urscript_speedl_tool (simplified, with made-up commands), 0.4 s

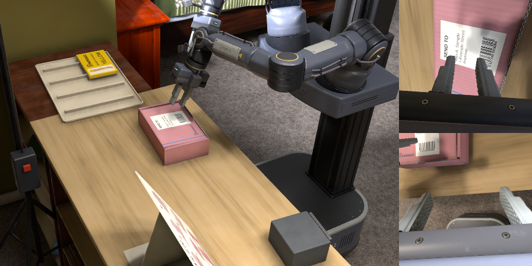R 35 957 1704, -26 85 -46, -47 31 83, 90. L -25 1025 1502, -37 91 -19, 81 42 41, 27. Base. Camera 1870, 3 61 79, 100 -4 0

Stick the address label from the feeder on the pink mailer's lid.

right: speedl(in_tool([0.000, 0.000, 0.000, 0.00, 0.00, 0.00]), a=5)
right: rq_move(47)
left: speedl(in_tool([-0.001, -0.050, 0.090, -0.68, 0.01, -0.01]), a=5)
left: rq_move(192)
set_base([0.000, 0.000, 0.000])
